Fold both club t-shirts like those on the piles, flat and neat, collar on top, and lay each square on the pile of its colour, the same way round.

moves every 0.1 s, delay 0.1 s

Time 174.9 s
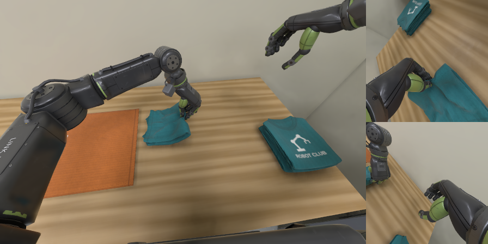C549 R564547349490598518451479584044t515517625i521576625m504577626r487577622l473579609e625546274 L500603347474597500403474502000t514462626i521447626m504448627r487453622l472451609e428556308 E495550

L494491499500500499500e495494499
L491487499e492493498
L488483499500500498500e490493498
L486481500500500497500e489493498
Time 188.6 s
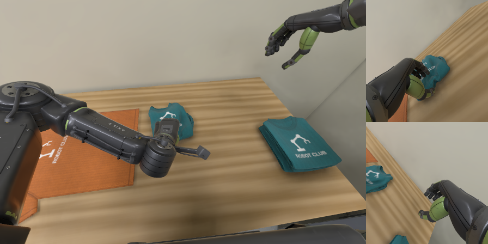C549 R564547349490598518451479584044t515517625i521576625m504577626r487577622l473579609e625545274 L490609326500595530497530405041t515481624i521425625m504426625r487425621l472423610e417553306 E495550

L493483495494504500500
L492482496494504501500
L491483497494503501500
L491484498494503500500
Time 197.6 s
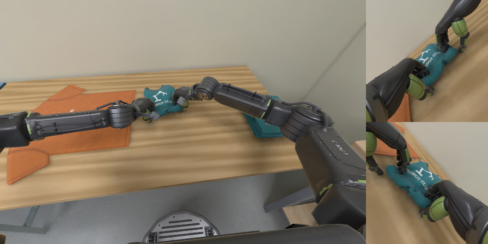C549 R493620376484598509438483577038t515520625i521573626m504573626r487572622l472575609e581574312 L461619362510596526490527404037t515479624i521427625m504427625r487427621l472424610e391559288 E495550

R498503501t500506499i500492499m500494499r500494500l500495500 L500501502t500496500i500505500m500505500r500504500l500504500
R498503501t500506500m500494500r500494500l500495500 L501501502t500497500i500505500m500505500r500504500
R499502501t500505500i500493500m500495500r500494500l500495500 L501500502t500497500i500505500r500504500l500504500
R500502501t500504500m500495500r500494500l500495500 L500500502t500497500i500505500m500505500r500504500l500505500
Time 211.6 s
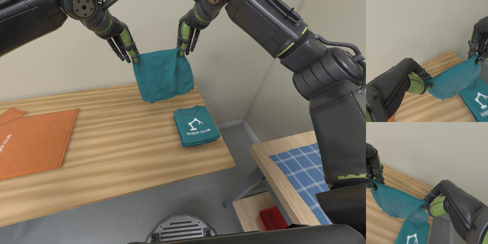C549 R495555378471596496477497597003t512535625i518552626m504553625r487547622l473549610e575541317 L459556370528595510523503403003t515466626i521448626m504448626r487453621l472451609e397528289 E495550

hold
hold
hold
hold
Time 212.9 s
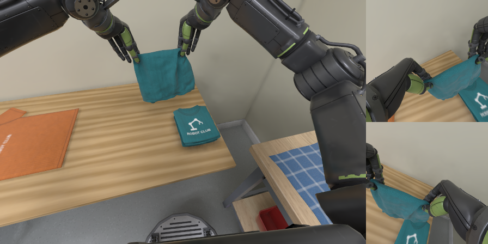C549 R496555378471596496477497597003t512535625i518552626m504553625r487547622l473549610e575542316 L459556370528595510523503403003t515466626i521448626m504448626r487453621l472451609e397528289 E495550

R503500502 L503500502
R504501505 L505502504
R506503507 L506503507
R508504510500499500500 L508504510500499500500
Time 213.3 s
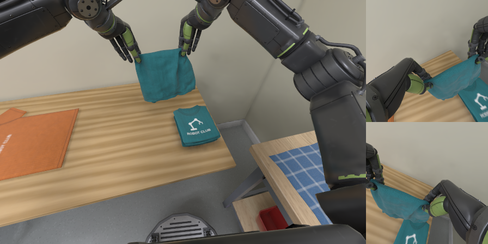C549 R497556380471596496477497597003t512535625i518552626m504553625r487547622l473549610e575542316 L460556371528595510523503403003t515466626i521448626m504448626r487453621l472451609e398528290 E495550

R510505513 L510505512
R511507516500499501500 L512508514501499500500
R512510518500499501500 L513511516501498499500
R514513519500499500500 L514513518
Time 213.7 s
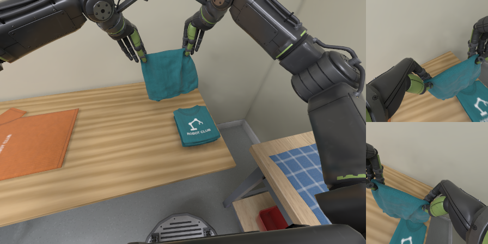C549 R500559386470595496475497597003t512535625i518552626m504553625r487547622l473549610e574544317 L464559377528595510524504403003t515466626i521448626m504448626r487453621l472451609e403529294 E495550

R514515520500499500500 L514515519500498500500
R513516520501498500500 L514517517
R513518518 L513518516501498499500
R512519516500499501500 L512519515
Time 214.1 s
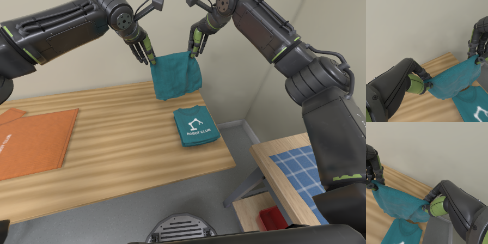C549 R506565395470595495473497596003t512535625i518552626m504553625r487547622l473549610e572547317 L470566385528595511526503404003t515466626i521448626m504448626r487453621l472451609e411532300 E495550

R511519514500499501500 L511520513e517510509
R510521513500498500500 L510522511500499500500e517509508
R509523512 L509524510500498500500
R508529511 L508529509
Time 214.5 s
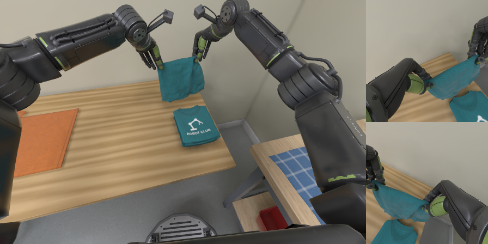C549 R511574402470595494471497596003t512535625i518552626m504553625r487547622l473549610e570550318 L475575392529595512528503404003t515466626i521448626m504448626r487453621l472451609e418537303 E495550

R506532510500499500500 L507532508
R506530508 L506529506500499500500
R505524504 L505522503501498500500
R506514497502500500500 L506512496502499500500
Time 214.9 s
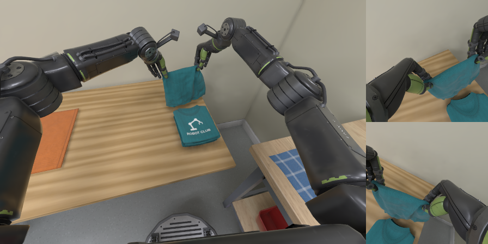C549 R514588408470595493470497595003t512535625i518552626m504553625r487547622l473549610e566556318 L478588396528595512530503405003t515466626i521448626m504448626r487453621l472451609e423544306 E495550

R507505490503499500500 L506504487503500500500
R508500478503499501500e534509491 L507500476503501501500e488495497
R509499468503500501500 L509499467503501501500
R511500462503500501500 L509498464503500501500
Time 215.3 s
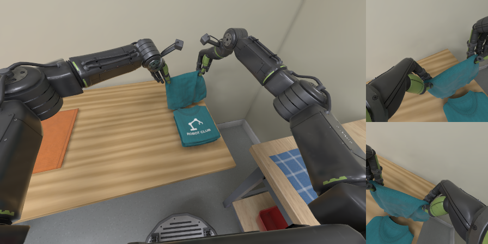C549 R517592404469595496469494595003t512535625i518552626m504553625r487547622l473549610e575560315 L481592391528595515530507405003t515466626i521448626m504448626r487453621l472451609e421544305 E495550

R510500462504499501500 L509500464503500501500
R509501465505499502500 L509501466504501501500
R508502469505498502500 L508502470505502502500e493498497
R507504472505498501500 L507504473505502502500e496497498
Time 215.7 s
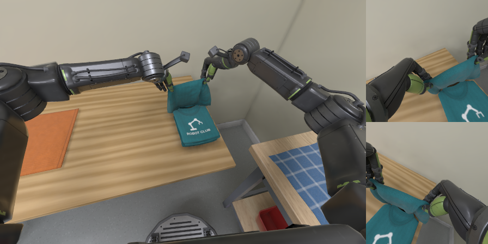C549 R521593389467594502468487594003t512535625i518552626m504553625r487547622l473549610e593565307 L485593377526594521529513405003t515466626i521448626m504448626r487453621l472451609e414543303 E495550

R507504476505498501500 L506504476505502502500
R505504479504498501500 L505504479505502502500
R504503481504498501500 L505503482504501502500
R503502485503499501500 L504503485502501501500
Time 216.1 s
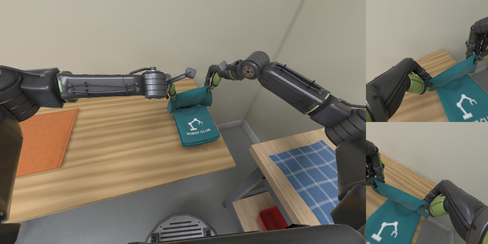C549 R524595379466594509466479592003t513535625i518552626m504553625r487547622l473549610e603568299 L488595368524593528526521406003t515466626i521448626m504448626r487453621l472451609e413543303 E495550

R503501488502499501500 L503502488502501501500
R501501492 L501501492
R500501495501500500500 L500500495
L500500497
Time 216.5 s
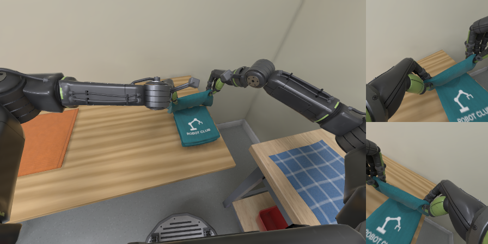C549 R526596375464593511465475591003t513535625i518552626m504553625r487547622l473549610e607569295 L490596363522593530525525406003t515466625i521448626m504448626r487453621l472451609e413544303 E495550

hold
hold
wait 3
R498498498 L498498498
hold
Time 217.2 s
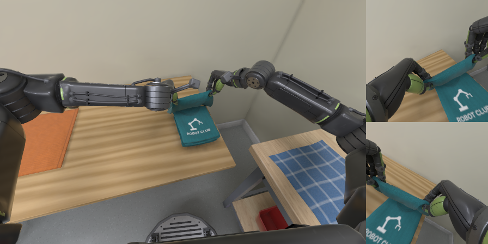C549 R526597374464593512466475590003t513535625i518552626m504553625r487547622l473549610e608570295 L490596363522593530525525406003t515466625i521448626m504448626r487453621l472451609e413544303 E495550

hold
L498499499
hold
L499499499
hold
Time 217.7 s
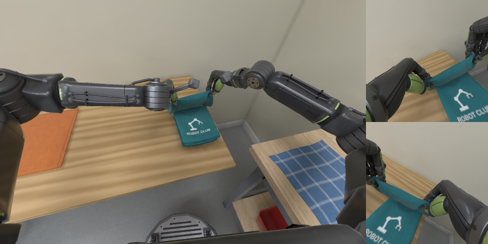C549 R525596374464593512465475590003t513535625i518552626m504553625r487547622l473549610e608570295 L489596362522593530525525406003t515466625i521448626m504448626r487453621l472451609e413544303 E495550

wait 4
R500500497 L500500497501501500500
R501501495501499500500 L500501495
R501503492502499500500 L501503491502501501500
R502505489503499500500 L502505488
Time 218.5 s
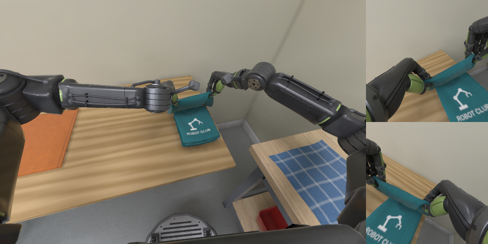C549 R526597373464592512465474590003t513535625i518552626m504553625r487547622l473549610e608570294 L490597361522593531524526406003t515466625i521448626m504448626r487453621l472451609e412545303 E495550

R503508484503498500500 L504508485503501502500e504502502
R504511482504497500500 L505511483504502503500
R505513481505497499500 L505513480504502503500
R505514480505498499500 L505514480503502502500
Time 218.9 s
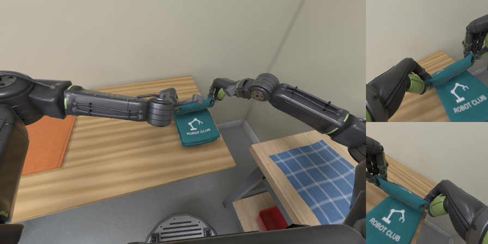C549 R528601367464592516462469587003t513535625i518552626m504553625r487547622l473549610e613571289 L492601355519592535521531407003t515466625i521448626m504448626r487453621l472451609e414546304 E495550

R504515481504498500500 L505515481503503502500
R504516482505497500500e510501484 L505516482504503503500
R504517483505497499500 L504517482504502504500
R504518483505498499500 L504518483504502504500e513510504
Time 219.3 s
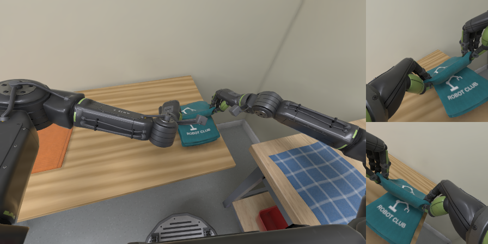C549 R530609360464590522459463583003t513535625i518552626m504553626r487547622l473549610e617573282 L494609348517591539516537408003t515465625i521448626m504448626r487453621l472451609e417551305 E495550

R503519484505498499500 L504519484504502504500
R503519484506498499500 L504518485504502504500
R504518485506498499500 L504518485504502503500
R503519484505498499500 L504520484504501503500e511523500
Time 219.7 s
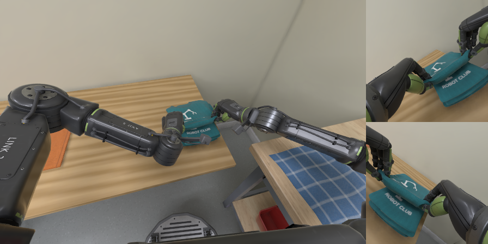C549 R532616354464589528456457579003t513535625i518553626m504553626r487547622l473549610e620575275 L496616342512589544510543410003t515465625i521448626m504448626r487453621l472451609e422555307 E495550

R503518484506498498500 L503518485504501504500e509529497
R503517485506498498500 L503517486504501505500e508529496
R502515487505499498500 L503515488504501504500e507525496
R501510491504500499500 L503510490503501503500e506520496
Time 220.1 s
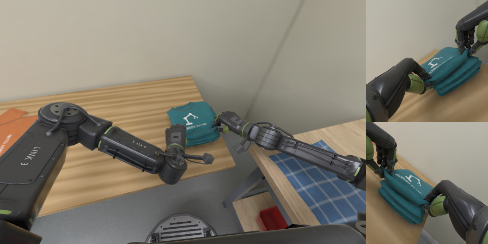C549 R534625348465587535453452574003t513535625i518553626m504553626r487547622l473549610e622581268 L498625336508587549506548413003t515465625i521448626m504448626r487453621l472451609e426568306 E495550

R501508493503500499500 L501507492e503513497
R501508495 L500506495500500502500e501511497
R500507497
hold
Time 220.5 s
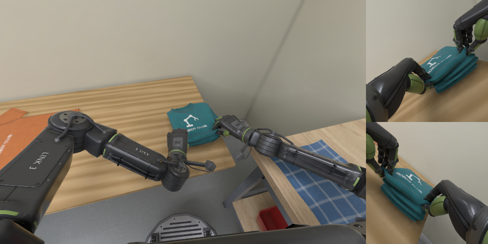C549 R535627347466585539453448572003t514537625i518554626m504554626r487547622l473549610e622584265 L499627335505586552504551414003t516465625i521448626m504447626r487453621l472451609e427574305 E495550

L499504499
R500505499499500499500
L499503499
R499503500 L498501500
R499501501497501500500 L498499502498501499500
R498496504496501500500 L497494505497501498500
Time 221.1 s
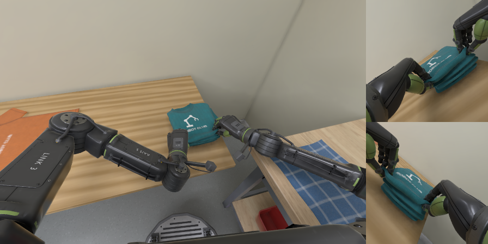C549 R535627347466585539453448571003t514536625i518554626m504554626r487547622l473549610e622584264 L499627335505586552504551414003t516465625i521448626m504447626r487453621l472451609e427575305 E495550

R497490507495501500500 L496489507496500497500
R497484510494502500500m500493497 L494483511495500496500
R496479512493503501500 L493478514495500495500
R494474513493503501500 L493474516495499495500e484480500
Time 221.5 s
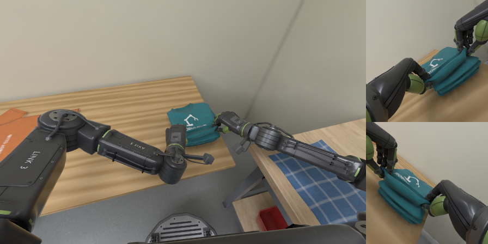C549 R534623349466588534454453576003t513536625i518554626m504554626r487547622l473549610e621580269 L497623337509588547505546412003t516465625i521448626m504448626r487453621l472451609e422571304 E495550

R494471516493503501500 L493471518495499495500e485477500
R494470518493503501500 L492469519495498495500e485477499
R493470519493503502500 L491469521495498495500e486481497
R492470520494504502500 L491470522495498495500e487481497
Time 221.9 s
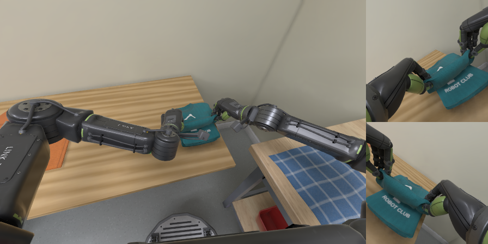C549 R531612356466590525458461582002t513536625i518554626m504554626r487547622l473549610e620575277 L495612345515590540510539408003t516465625i521448626m504448626r487453621l472451609e416562304 E495550

R492471520494504501500 L491471521495498495500e488481497
R492472519494504501500 L490471520495498495500
R492471519494504501500 L489470521496498496500
R490471518495505501500 L488470521496498497500
